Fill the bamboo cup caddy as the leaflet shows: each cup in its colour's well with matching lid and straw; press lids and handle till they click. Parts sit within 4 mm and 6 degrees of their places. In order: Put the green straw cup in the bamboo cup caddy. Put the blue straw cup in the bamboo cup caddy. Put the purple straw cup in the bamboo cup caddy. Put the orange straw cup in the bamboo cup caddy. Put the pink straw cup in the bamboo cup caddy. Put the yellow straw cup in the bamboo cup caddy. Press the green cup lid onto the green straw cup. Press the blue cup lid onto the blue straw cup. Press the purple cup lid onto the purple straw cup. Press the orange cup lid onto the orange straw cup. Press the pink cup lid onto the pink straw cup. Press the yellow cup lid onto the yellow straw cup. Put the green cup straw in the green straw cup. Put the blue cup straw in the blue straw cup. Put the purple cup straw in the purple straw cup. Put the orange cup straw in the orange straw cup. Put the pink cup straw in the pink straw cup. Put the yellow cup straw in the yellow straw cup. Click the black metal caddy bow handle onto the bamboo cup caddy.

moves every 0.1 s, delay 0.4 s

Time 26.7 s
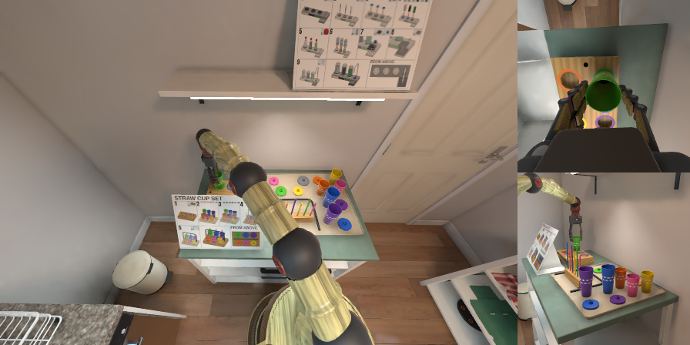C549 R436694414500600500502500600064e493600328

R501499498
hold
hold
hold
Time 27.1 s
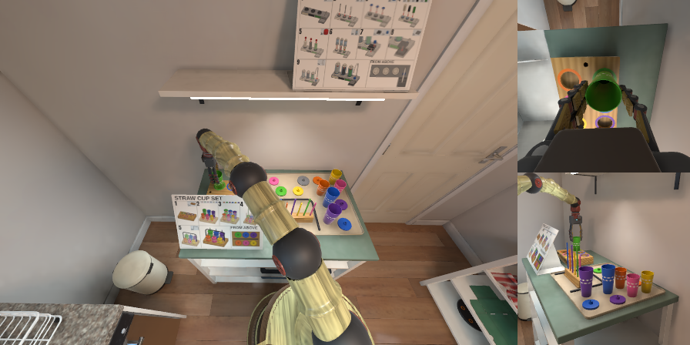C549 R436694414500600500502500600064e493600328

hold
hold
hold
hold
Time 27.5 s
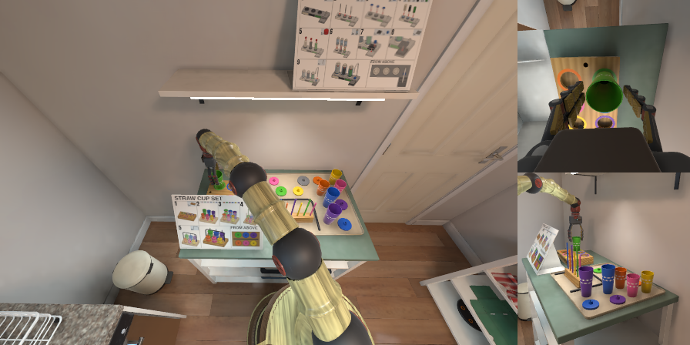C549 R436695414500600500502500600083e493600328

hold
R502497499
R502496499
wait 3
R501484498
R503468498500499500503
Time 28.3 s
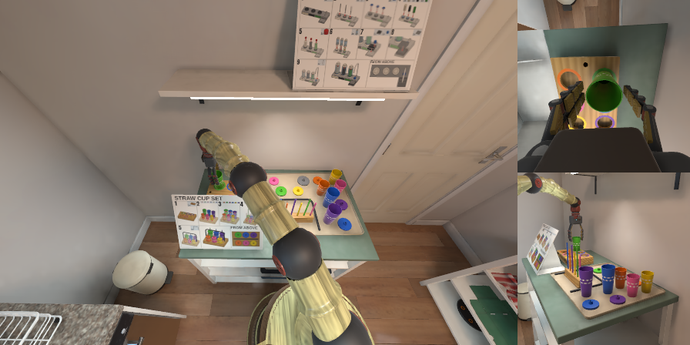C549 R436694414500600500502500600083e493600328

R509454497500498500500
R519454494500497500500
R534461491500496500500
R547471488500495500500
R556483487499494500500
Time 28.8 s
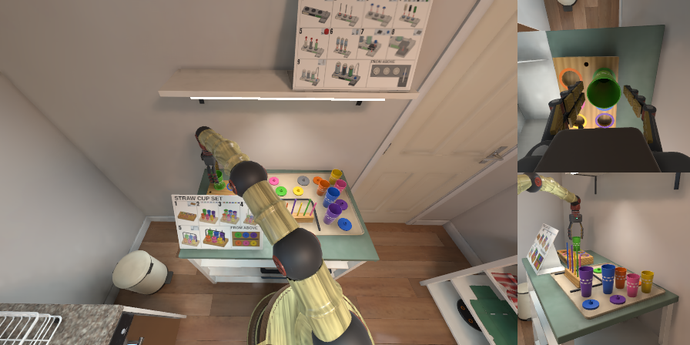C549 R437689414500600500501500600083e494597327

R558489487499494500500
R558495488499494500500
R558497488500494499500
R559500488500493499500
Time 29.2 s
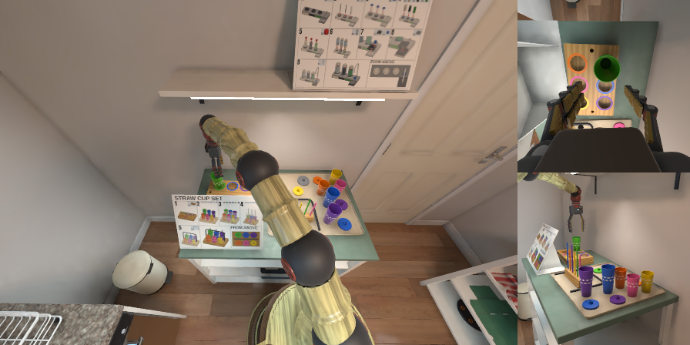C549 R448674412500600501496499600086e501582322

R559500488500493499500
R559502489499493499500
R559503489499493499500
R559504490499493500500
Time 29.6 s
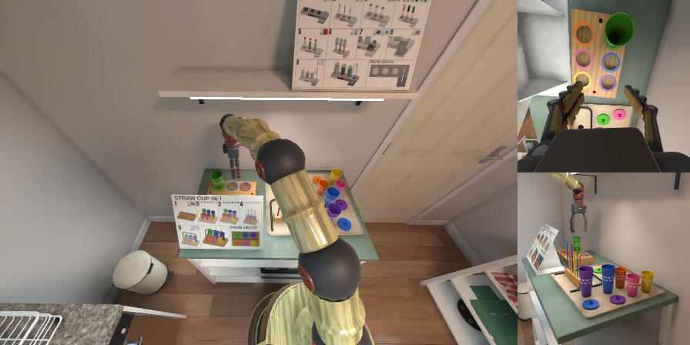C549 R470672407499600500487500599086e514570316

R559504489500493500500
R558503490500493499500
R558504489500493499500
R558505490500493499500
